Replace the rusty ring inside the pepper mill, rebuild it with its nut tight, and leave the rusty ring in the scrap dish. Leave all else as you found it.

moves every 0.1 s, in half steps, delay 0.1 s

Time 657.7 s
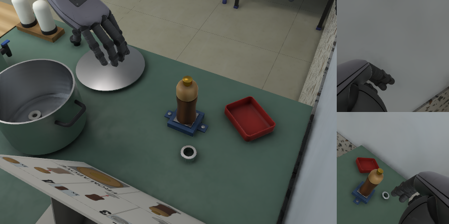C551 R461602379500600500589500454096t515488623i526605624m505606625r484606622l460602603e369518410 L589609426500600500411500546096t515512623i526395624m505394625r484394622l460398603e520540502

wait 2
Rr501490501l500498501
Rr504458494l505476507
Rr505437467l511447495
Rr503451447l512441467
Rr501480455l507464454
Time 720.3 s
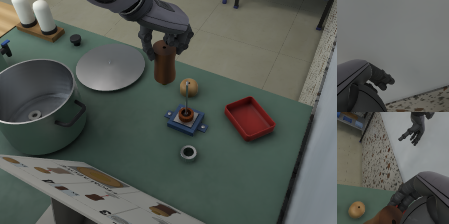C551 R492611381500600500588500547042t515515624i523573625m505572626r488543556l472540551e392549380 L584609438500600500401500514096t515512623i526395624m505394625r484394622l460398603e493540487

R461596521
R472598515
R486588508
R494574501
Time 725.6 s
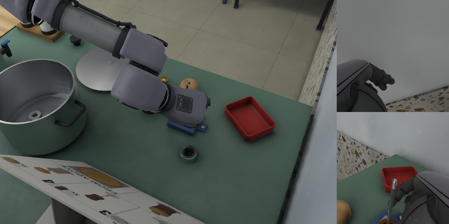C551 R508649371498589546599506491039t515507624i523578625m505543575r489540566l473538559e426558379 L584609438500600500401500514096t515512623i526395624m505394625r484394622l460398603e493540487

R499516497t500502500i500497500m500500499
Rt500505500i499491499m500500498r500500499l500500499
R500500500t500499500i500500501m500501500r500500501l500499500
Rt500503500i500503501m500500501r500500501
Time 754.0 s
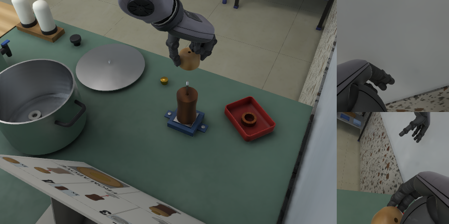C551 R508615380500600499588500547042t515517624i523574625m505574625r488543556l472539551e409556382 L584609438500600500401500514096t515512623i526395624m505394625r484394622l460398603e493540487

R497504463
R499504483
R499502494
hold
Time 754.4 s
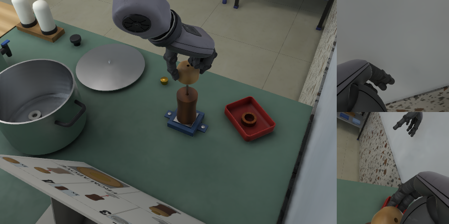C551 R507615373500600500589500547042t515517624i523574625m505574625r488543555l472540551e409554376 L584609438500600500401500514096t515512623i526395624m505394625r484394622l460398603e493540487

hold
R501506498
R501514498
R501518498
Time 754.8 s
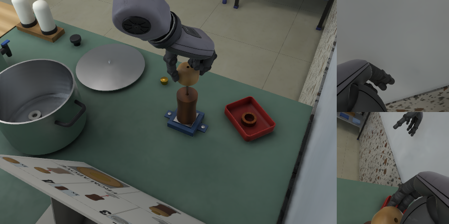C551 R508617372500600500589500546042t515517624i523574625m505574625r488543555l472540551e409555377 L584609438500600500401500514096t515512623i526395624m505394625r484394622l460398603e493540487

R500520500
R500528500
R500534500
R500538500
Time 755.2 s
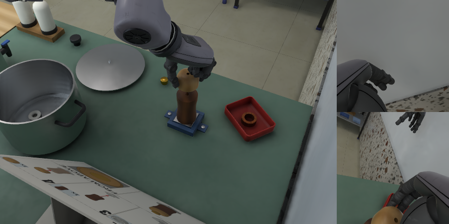C551 R508622372500600500589500547042t515517624i523574625m505574625r488543555l472540551e411556379 L584609438500600500401500514096t515512623i526395624m505394625r484394622l460398603e493540487

R500536500
R500528500
R500518500
hold
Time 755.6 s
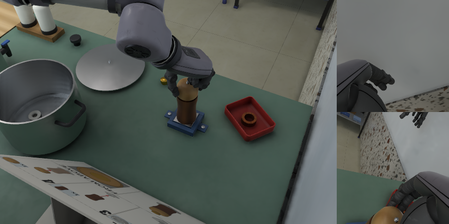C551 R508629372500600500589500546042t515517624i523574625m505574625r488543555l472540551e413557381 L584609438500600500401500514096t515512623i526395624m505394625r484394622l460398603e493540487

R500502500
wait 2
Rt501509499i500495500m500496499
Rt499500500i500499500m500499500
Rt500499500i500501500m500501500
R500500500
R500488500t501500500i500501500m500501500
R500474500t500499500i500501500m500501500
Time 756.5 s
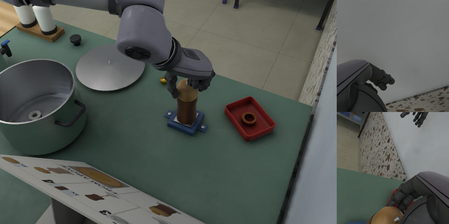C551 R508628372500600500589500546046t515515624i523576625m505575626r488543555l472540551e413557381 L584609438500600500401500514096t515512623i526395624m505394625r484394622l460398603e493540487

R500458500t500496500i500505500m500505500r500500501
R498452503t500494500i501507500m500509500r500498505l500499504
R492468516t500496500m500507500r500499505l501498505
R486492534r500499505l501498506
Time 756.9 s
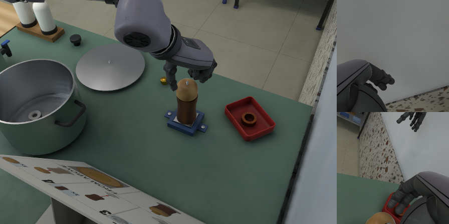C551 R507620373500600500589500546057t515510624i524582625m505582626r488542558l473539553e409556379 L584609438500600500401500514096t515512623i526395624m505394625r484394622l460398603e493540487

R477520556r500499505l500499504
R469538573r500499505l500500503
R466550580
R468556579t500501500l500500501
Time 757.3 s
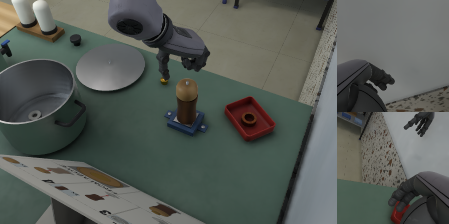C551 R502625386500600500589500546059t515509624i524583625m505584626r489541565l473538559e405559395 L584609438500600500401500514096t515512623i526395624m505394625r484394622l460398603e493540487

R470562575
R470566571r500499501
R474568561
R478568550
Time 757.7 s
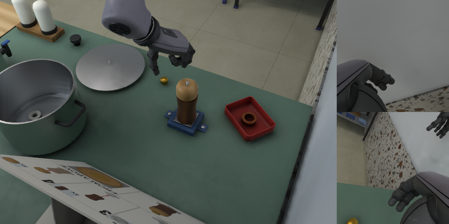C551 R496638401500600500589500546059t515510624i524583625m505584626r489540566l473538559e404559411 L584609438500600500401500514096t515512623i526395624m505394625r484394622l460398603e493540487

R486556534
R495536516
R498518503
hold
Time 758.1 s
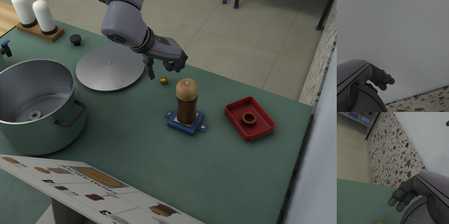C551 R493649407500600500589500547059t515510624i524583625m505584626r489540566l473538559e406560415 L584609438500600500401500514096t515512623i526395624m505394625r484394622l460398603e493540487

hold
hold
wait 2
R500508500t500504500i500497500m500496500
R499518502t500507500i499493500m500493500
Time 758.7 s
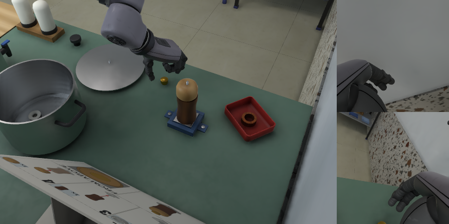C551 R493650407500600500589500547057t515511624i524583625m505583626r489540566l473538559e407560414 L584609438500600500401500514096t515512623i526395624m505394625r484394622l460398603e493540487

R499524502t500510500i499490500m500490500
R500526500t500510500i499490500m500494500
R500524500t500503500i500495500m500494500
R500520500t500503500i500497500m500496500
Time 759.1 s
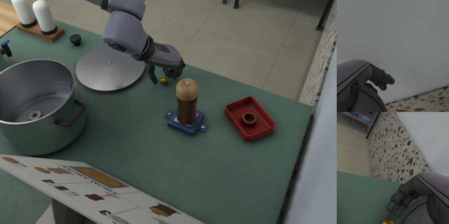C551 R493655408500600500588500547036t515521624i523571625m505573626r489540566l473538559e409561414 L584609438500600500401500514096t515512623i526395624m505394625r484394622l460398603e493540487

R500512500t500501500m500498500
Rt501507499i500495499m500497499r500500498l500500499
Rt500502500i500499500m500499500r500500499l500500501
Rl500500501
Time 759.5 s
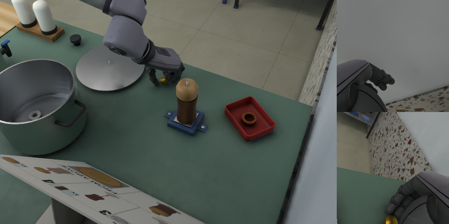C551 R493656408500600500589500547030t515524624i522569625m505570625r489540565l473537560e410561413 L584609438500600500401500514096t515512623i526395624m505394625r484394622l460398603e493540487

Rt500499500i500500501m500499500r500500501
Rt500504500i500495500m500495500
Ri499494500m500495500
Rt500504500i499493500m500495500
Rt500504500i499494500m500495500
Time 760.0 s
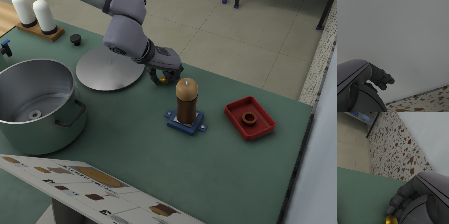C551 R493656408500600500589500547021t515528624i522563626m505565625r489540566l473538560e410561413 L584609438500600500401500514096t515512623i526395624m505394625r484394622l460398603e493540487

Rt500504500i499494500m500495500
Rt500499500i500498499m500495500
R500502500i500499499m500494500
R500502500501500503500t500505499i500496499m500499499
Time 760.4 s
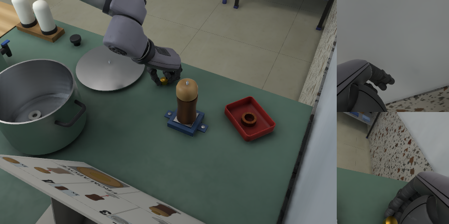C551 R493656408500600500589500547017t515527625i522560625m505559626r489540566l473538560e410561413 L584609438500600500401500514096t515512623i526395624m505394625r484394622l460398603e493540487

Rt501513497i499493499m500498498r500501498l500500498
R500500500500498500500t501516496i499492498m500497498r500500497
Rm500495498r500500497l500500497
R500498500500500500500i499492497r500500497
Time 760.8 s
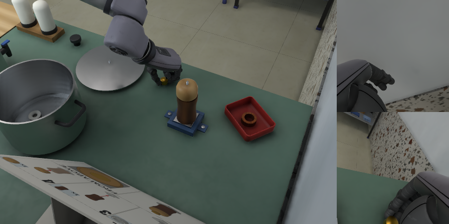C551 R493656408500600500588500547014t514530624i521559626m505560625r489540563l473538558e411561413 L584609438500600500401500514096t515512623i526395624m505394625r484394622l460398603e493540487

R500486500500502500500m500494497r500500497l500500498
R501470498r500500497l500500498
R503442492
R508420484t503513497m500495498r500501497l500500498
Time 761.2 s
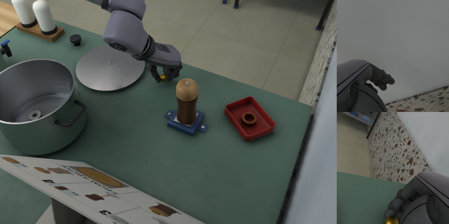C551 R493650407500600500589500546014t514530624i521558626m505559625r489540560l473538555e407560414 L584609438500600500401500514096t515512623i526395624m505394625r484394622l460398603e493540487

R513412468t503514496l500501498
R521410452t503516495i499491497m500494497r500501498l500501498
R525418438t503517495i499490497m500493497r500501498l500501498
R529424431t502518495l500501498
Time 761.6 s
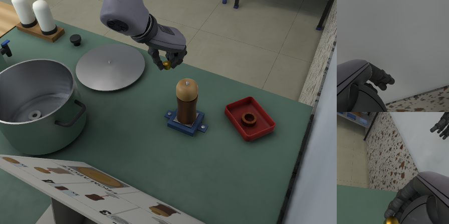C551 R497631398500600500589500546014t515530624i521558626m505559625r488542557l473539553e403559406 L584609438500600500401500514096t515512623i526395624m505394625r484394622l460398603e493540487

R532432426i499489496r500501499
R534438422l500501499
R532446421
R532454426
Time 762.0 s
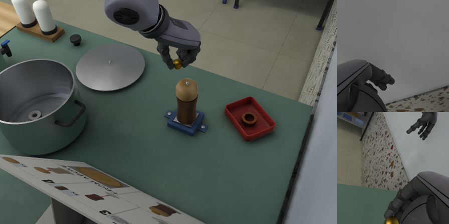C551 R504618381500600500589500546013t514530624i521558626m505559625r488542556l472540551e406557386 L584609438500600500401500514096t515512623i526395624m505394625r484394622l460398603e493540487

R523466444
R515480465
R507492485
R503498495
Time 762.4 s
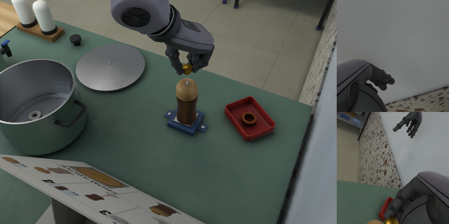C551 R507613373500600500589500546013t514530624i521558626m505559625r488542556l472540551e409554375 L584609438500600500401500514096t515512623i526395624m505394625r484394622l460398603e493540487

hold
hold
R499512502t504518494
R501524503
R501530503
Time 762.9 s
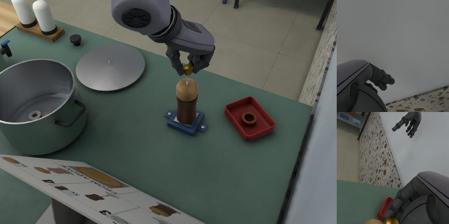C551 R507614373500600500589500546013t515531624i521558626m505559625r488542556l472540551e409554376 L584609438500600500401500514096t515512623i526395624m505394625r484394622l460398603e493540487

R499528502
R499520502
R500512500
R501506498
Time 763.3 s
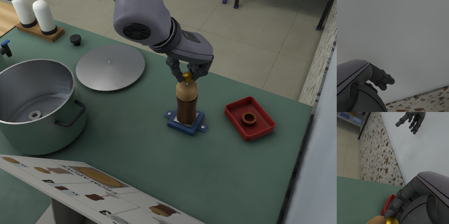C551 R507619373500600500589500546013t516531624i521558626m505559625r488542556l472540551e410556379 L584609438500600500401500514096t515512623i526395624m505394625r484394622l460398603e493540487

R500504500
hold
R500502500
hold
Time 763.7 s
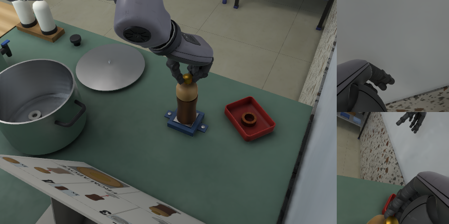C551 R507620373500600500589500546013t516531624i521558626m505559625r488542556l472540551e410556379 L584609438500600500401500514096t515512623i526395624m505394625r484394622l460398603e493540487

R500500500
Rt502517495i499488496
R500502500
R500504500
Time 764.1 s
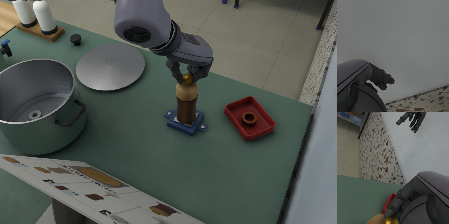C551 R507621373500600500589500546013t515531624i521558626m505559625r488542556l472540551e410556379 L584609438500600500401500514096t515512623i526395624m505394625r484394622l460398603e493540487

R500504500
R500504500500504500500
R500504500500530500500
R502504501500558500500t502515495i499490496m500495498r500501500
